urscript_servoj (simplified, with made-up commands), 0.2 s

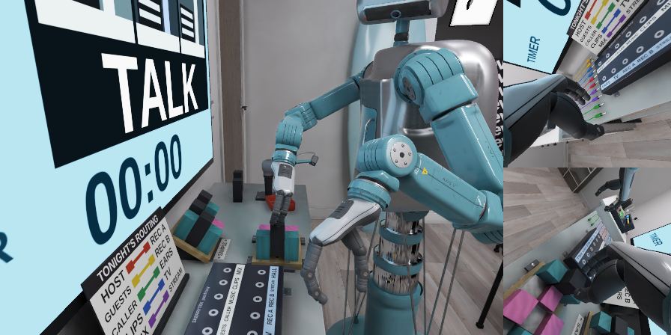R joints 69 -9 -89 79 53 -51 -6, 380 218 134, 23 2 -97, -5 100 1, 36, tips 12 20 124, 20 71 125, 4 71 125. L joints -20 23 45 135 19 -87 -2, 266 541 165, -14 32 -94, -92 -40 0, 58, tips 15 -10 124, 21 -83 125, 4 -84 125. Torso joints 336. Base. Camera 344 987 482, 13 -95 -27, -99 -13 -1
right: servoj([1.2009, -0.1517, -1.5599, 1.3820, 0.9271, -0.8921, -0.1022])
right: rq_move(159)
right: set_thumb([0.012, 0.020, 0.124])
right: set_index([0.020, 0.071, 0.125])
right: set_middle([0.004, 0.071, 0.125])
left: servoj([-0.3569, 0.3994, 0.7847, 2.3478, 0.3309, -1.5111, -0.0390])
left: rq_move(101)
left: set_thumb([0.015, -0.010, 0.124])
left: set_index([0.021, -0.083, 0.125])
left: set_middle([0.004, -0.084, 0.125])
set_torso([0.336])
set_base([0.000, 0.000, 0.0000])

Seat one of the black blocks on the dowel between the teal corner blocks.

right: servoj([1.2152, -0.1554, -1.5415, 1.3797, 0.9646, -0.9101, -0.1092])
right: rq_move(146)
right: set_thumb([0.013, 0.018, 0.124])
right: set_index([0.021, 0.073, 0.125])
right: set_middle([0.004, 0.074, 0.125])
left: set_index([0.021, -0.084, 0.126])
